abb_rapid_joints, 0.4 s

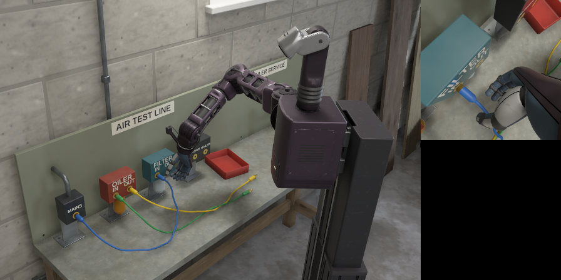R joints 86 71 -121 111 -121 56 8, 436 -322 161, 58 35 -74, -43 -64 -64, 30, tips 13 18 104, 18 60 105, 3 60 105, -10 61 102, -23 63 92. Torso joints 810. Base. Camera 347 1103 1096, -3 -87 -48, -100 2 3
MoveAbsJ [85.6,70.7,-120.7,111.2,-121.4,55.6,8.5], vmax, fine, tool0;
g_MoveTo 29.7;
Set_thumb [12.8,18.1,104.3];
Set_index [17.8,60.4,105.1];
Set_middle [3.4,60.4,104.9];
Set_ring [-10.2,60.7,101.9];
Set_little [-23.0,62.8,92.2];
Set_torso [809.6];
Set_base [0.0,0.0,0.0];

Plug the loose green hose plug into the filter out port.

MoveAbsJ [87.3,69.8,-123.3,121.4,-130.2,61.6,23.7], vmax, fine, tool0;
g_MoveTo 30.4;
Set_thumb [12.4,17.3,104.4];
Set_index [17.7,60.5,105.0];
Set_middle [3.3,60.4,104.9];
Set_ring [-10.2,60.8,101.9];
Set_little [-22.9,63.0,92.2];
Set_torso [808.1];
Set_base [0.1,-0.1,0.0];
